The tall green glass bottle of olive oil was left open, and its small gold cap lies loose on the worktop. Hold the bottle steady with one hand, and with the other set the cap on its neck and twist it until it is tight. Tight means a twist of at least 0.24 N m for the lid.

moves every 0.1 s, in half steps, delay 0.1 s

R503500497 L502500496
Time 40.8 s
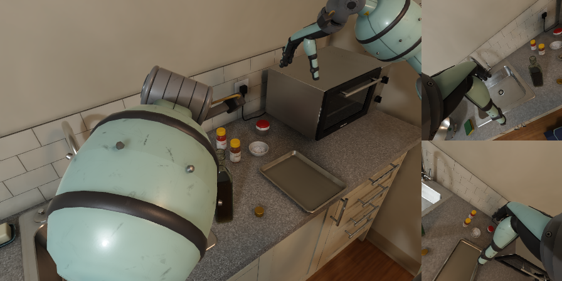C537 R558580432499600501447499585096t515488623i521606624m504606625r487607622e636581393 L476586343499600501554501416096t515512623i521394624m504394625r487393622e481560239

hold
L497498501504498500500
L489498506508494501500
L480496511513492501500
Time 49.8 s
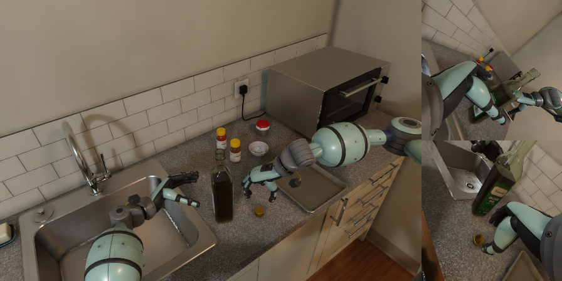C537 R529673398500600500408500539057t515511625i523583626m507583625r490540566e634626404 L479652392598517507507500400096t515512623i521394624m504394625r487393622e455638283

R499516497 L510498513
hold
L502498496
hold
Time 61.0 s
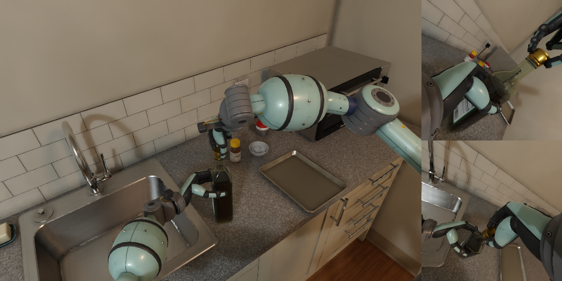C537 R499620397500600500487500599024t514528624i524566626m505566625r490543556e583587378 L498655397598517507507500400057t515490624i520419625m504418625r488418621e456632287

R502502494500578500500
R504504495500566500500
R509504495501556498500
R509504495500532500500
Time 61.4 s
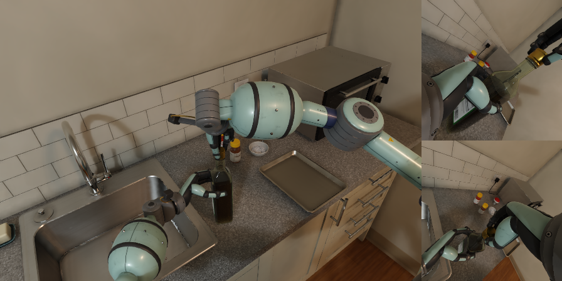C537 R499620397500600500537500593024t514528624i524566626m505566625r490543556e573588368 L498655397598517507507500400057t515490624i520419625m504418625r488419621e456632286

R507504494500510500500t506532487m500484493
hold
hold
Rt503523492i498487496m500489495
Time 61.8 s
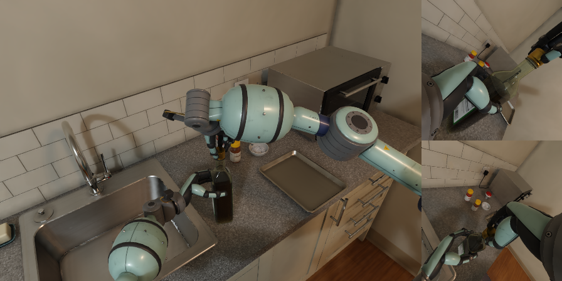C537 R499620396500600500550500587024t515528624i524567626m505566625r490543556e568589363 L498655397598517507507500400057t515490624i520419625m504418625r488419621e456632286

R506504496498498499500t500507498i499496499m500497499
Rt499500500i500501500m500501500
R508502497500496500500t499500500
R508502497500494500500t499500500i500501500m500501500
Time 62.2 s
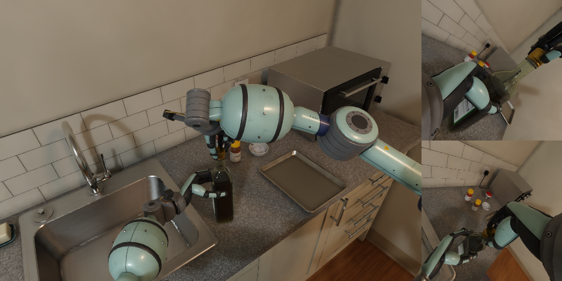C537 R499620396500600500549500587026t515526624i524568626m505567625r490543556e569589363 L498655397598517507507500400057t515490624i520419625m504418625r488419621e456632286

R506502496500490500500t499500500m500501500
R502502496500474500500t500498500i500503500m500504500
R502500496500456500500t500493499i500507499m500507500r500499503
R503500499499434502500t500491499i500507499m501507500r500499505
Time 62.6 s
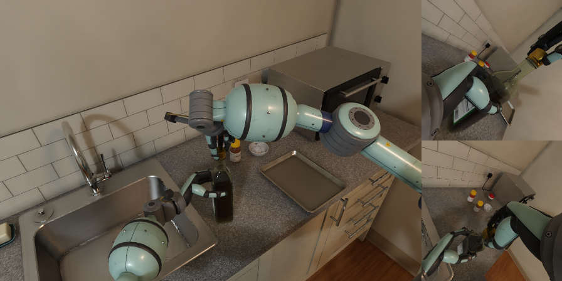C537 R499621396501600500536499593031t515524625i524570626m505570625r490543556e574587369 L498655397598517507508500400057t515490624i521419625m504418625r488419621e456632286

R504500500497414501500t500494500i500504500m501503500r500499506
R505498498497406501500t500498500m501501500r500499506
R503498497497404501500t500501500i500499500r500499505
R503500497497402501500r500499504 Lt500479497i501510499m501506499r499503500
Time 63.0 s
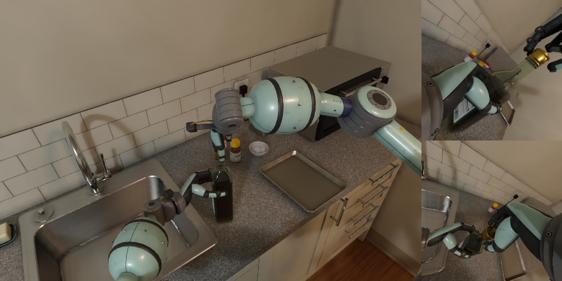C537 R499621397500600500482500598043t515517624i524576625m506575625r490541562e587586380 L498655397598517508508500400057t515490624i520419625m504418625r488419621e456632286

R503500499497402501500
R503498499499404502500
R501500498499408502500
R501500498498422499500
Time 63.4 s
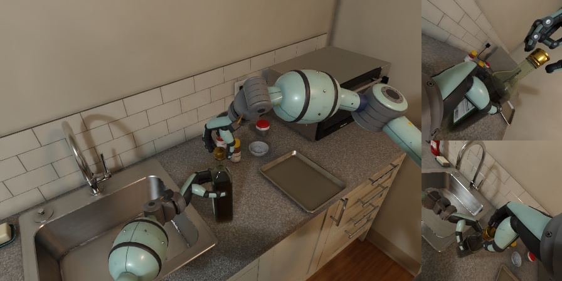C537 R500620397500600500415500553042t515518624i524575625m506575625r490540566e602594392 L498655397598517507508500400057t515490624i521419625m505418625r487419621e456632286

R501500498498440499500
R502498496499464502500
hold
hold
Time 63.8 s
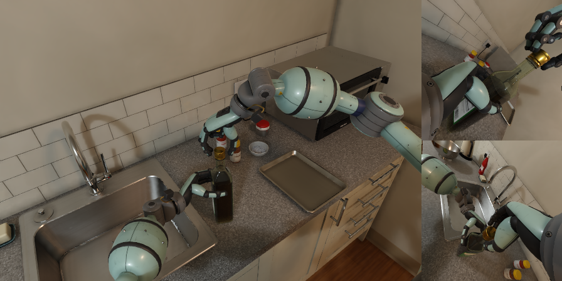C537 R499621397500600500402500519042t515518624i524575625m506575625r490540566e602599394 L498655397598517507508500400057t515490624i522419625m505418625r487418622e456632286

hold
Rt500502500i500498500m500497500
Rt500504500i500496500m500495500 L501498498
R502500496501502498500i500496500m500495500
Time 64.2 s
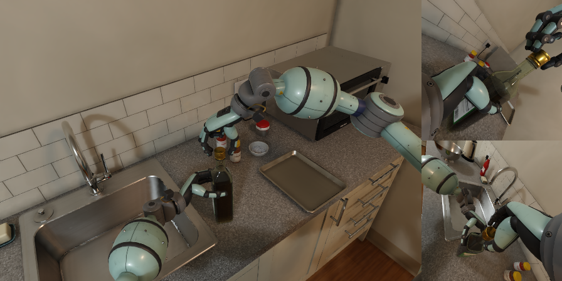C537 R500620397500600500402500518041t515519624i524575625m506574625r490540566e602599394 L498655397598517507508500400057t515490624i522419625m505418625r487418622e456632286

Rt500504500i500496500m500495500
Ri500496500m500495500
Rt500503500i500496500m500495500
R503498497500504500500t500503501i500496501m500495500
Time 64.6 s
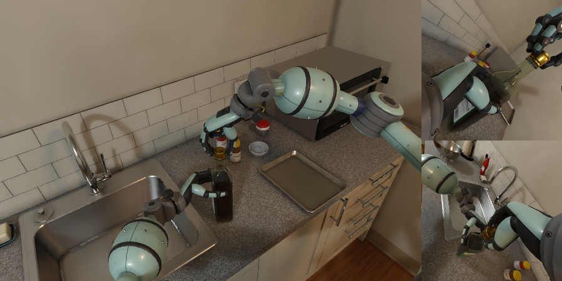C537 R499621397500600500402500519031t515523624i524569625m506568625r490540566e602598394 L498655397598517507508500400057t515490624i522419625m505418625r487418622e456632287

R503498497500508500500t500503500i500496500m500500499
R504498495500518500500t501500500i499500500m500498499
R504500495500532500500t501512497i499495498m500493497r500500499
R503500497502550501500t503521494i498490497m499487496r500500497
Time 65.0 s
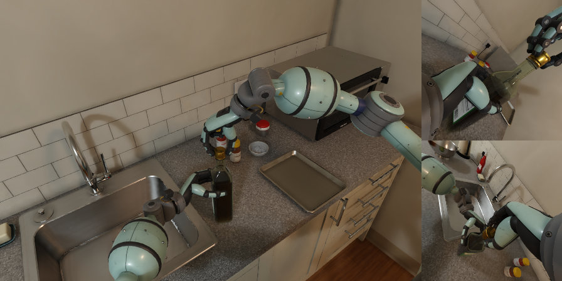C537 R499621397500600500404500526028t514524624i524567626m506567625r490540566e602597394 L498655397598517507508500400056t515490624i522419625m505418625r487418622e456632287

R502498496502564501500t502522494i499489497
R502498494500570500500t502522493m499487495r500500497
R502498496500572500500r500500497
R502498496502572501500i498490497
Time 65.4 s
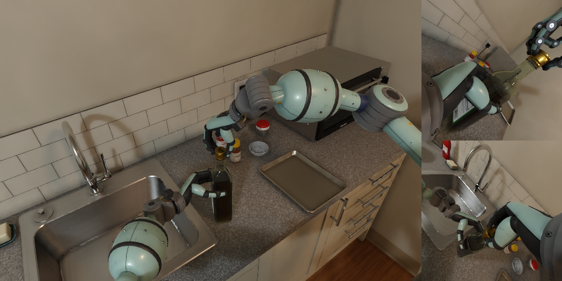C537 R500621397500600500424500565025t515526624i524565625m506565625r490540563e600591390 L498655397598518507507500400056t515490624i522419625m505418625r487418622e456632287

R502498496502572501500r500500497
R502498496500572500500
R502498496500572500500r500501497
R502498494500570500500r500501497
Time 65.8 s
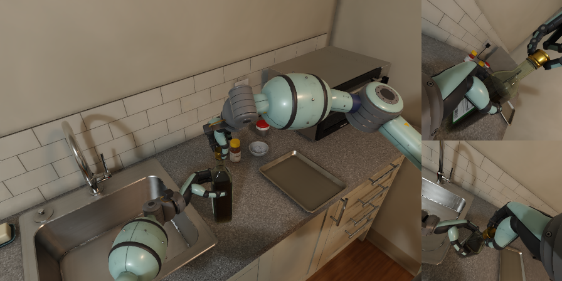C537 R499621397500600500476500597024t515526624i524565625m506565625r490541559e587586380 L498655397598518507507500400056t515490624i522419625m505418625r487418622e456632287

R502498494501570498500
R504498495503572499500r500501498
R505500493502570501500t502523493i498489497m500487495
R507500494500560500500t502522493i499490497m500488495r500502499
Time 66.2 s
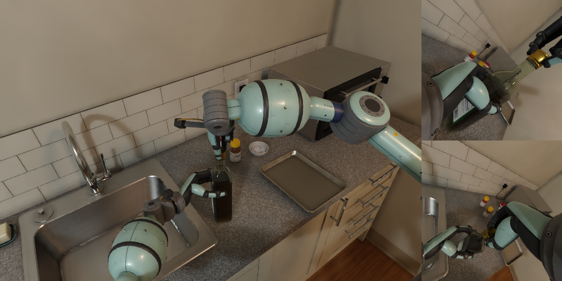C537 R499621397500600500522500597024t515526624i524565625m506565625r490542556e577586371 L498655397598518507507500400056t515490624i522419625m505418625r487418622e456632287

R509502495501550498500
R511502494500538500500
R512500492502520501500
Ri498490497
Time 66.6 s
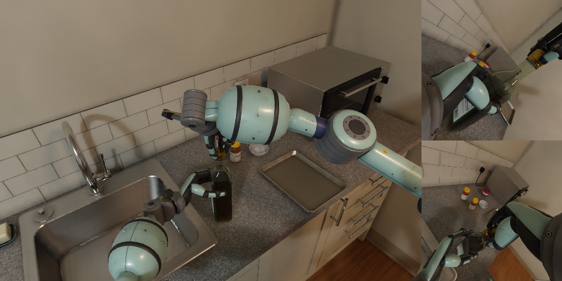C537 R499621397500600499558501582024t514526624i524565625m506566625r490544555e566589359 L498655397598517507507500400056t515490624i522419625m505418625r487418622e456632287

R513502495500500500500 Li499510499m499506499r501503500
hold
Rt502518495i498491498m500489497
Rt501508498i499496499m500495498
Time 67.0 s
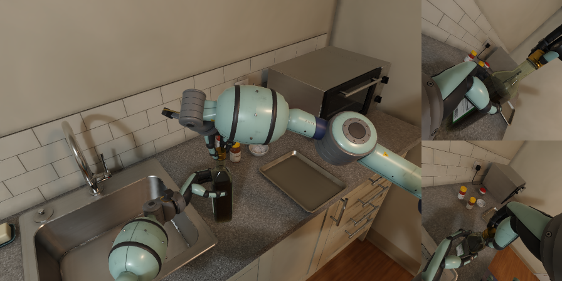C537 R500621397500600500560500580024t514526624i524565625m506566625r490544555e565588358 L498655397598517507507500400056t515490624i521419625m504418625r488418622e456632287

Rt500499500i501500500m500500499
R509502493500498500500i500501500m500500499 Lt502479497i499510499
R509502495500496500500m500501500
R509502495499494502500t500499500i500501500m500501500
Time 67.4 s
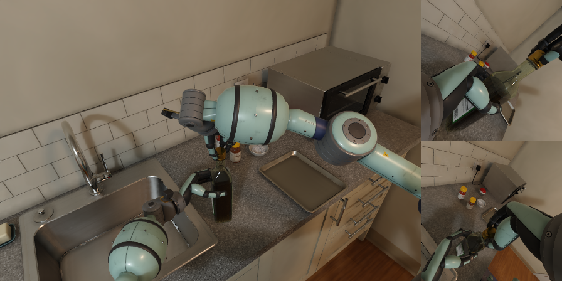C537 R500621397501600500559500580028t515524624i525567625m506567625r490544555e565588358 L498655397598517507508500400056t515490624i521419625m504418625r488418622e456632287

R509502493499492502500t500498500i500502500m500502500
R507500494500478500500t500494500i500506500m500507500r500499502
R504500495500460500500i499508499r500498506
R505500498500442500500t500496500r500497506
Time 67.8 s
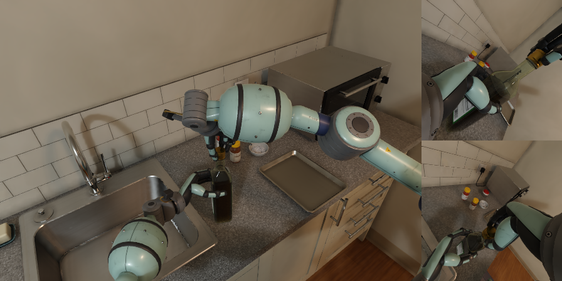C537 R499621396500600500552500586033t514522624i524570626m506570626r490543556e569586361 L498655397598517508508500400056t515489624i521418625m504418625r488418622e456632287

R505500498499426502500t500499500i500502500r500498507
R505498498499416502500r500499505e561504566
R505498498499408502500
R503500497498400499500r500500502
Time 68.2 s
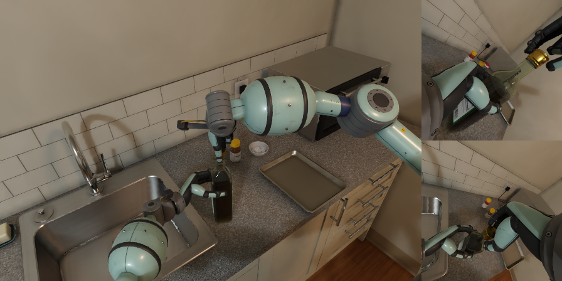C537 R499621396500600501501499600041t514519624i524575625m506575626r490540564e583582374 L498655397598517507508500400056t515489624i521418625m504418625r488418622e456632287

R503498497498398499500
R503500497497406501500
R503500499497426501500
R503500499499450502500
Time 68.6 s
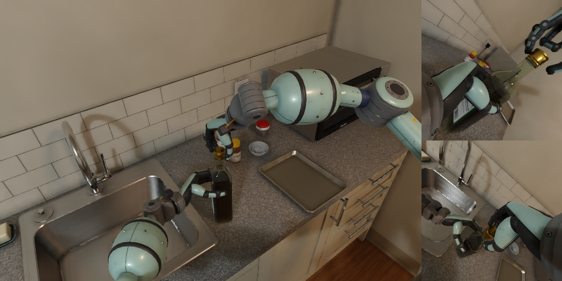C537 R500621396500600500433500575041t514519624i524575625m506575626r490540566e599586387 L498655397598517507508500400056t516489624i521418625m504418625r488418622e456632286

R502498496500476500500
R502498496500494500500
R502498496 Lt500480497i500511499m501507499
hold
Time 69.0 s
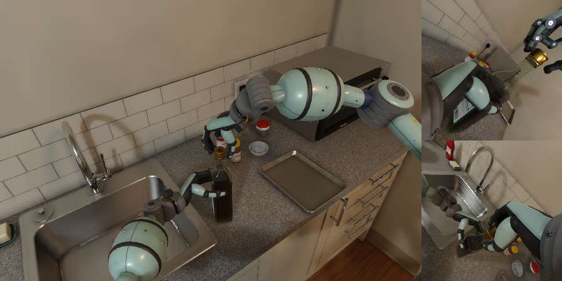C537 R500621397500600501418499557041t514519624i524575625m506575626r490540566e602589390 L498655397598517507508500400056t516489624i521418625m504418625r488418622e456632286

Rt501502500i500497500m500496499
Rt501504500i500495500m500494499
Ri500495500m500495500
R502500496500502500500t500504500i500495500m500496500
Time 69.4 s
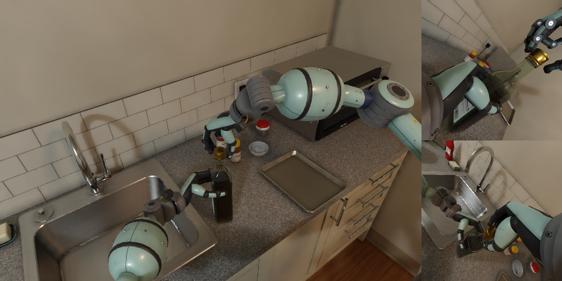C537 R500621397500600500418499558037t515520624i524572625m506572625r490540566e602589390 L498655397598517507508500400056t516490624i521418625m504418625r488418622e456632286

Rt500503500i500495500m500501500
Rt500503500i500495500
R503498497500502500500t500503500i500499500
R503498497500504500500t500504500
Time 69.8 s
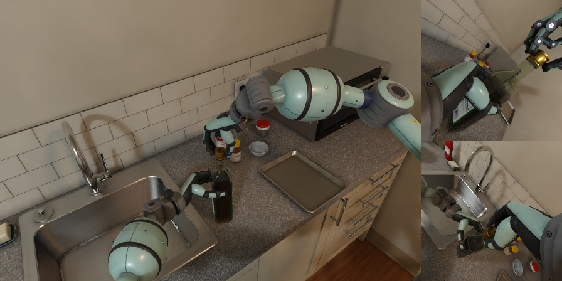C537 R499621397500600500419500558030t515524624i524567626m506571625r490540566e602589390 L498655397598517507507500400056t516490624i521419625m505418625r488418622e456632286

R503498497500510500500t500502500i499497499m500499500
R502498496500524500500t501510498i498491498m500494499r500500498
R502500496500534500500t501512497i498489497m500493498r500500497
R502500496500538500500t501513497
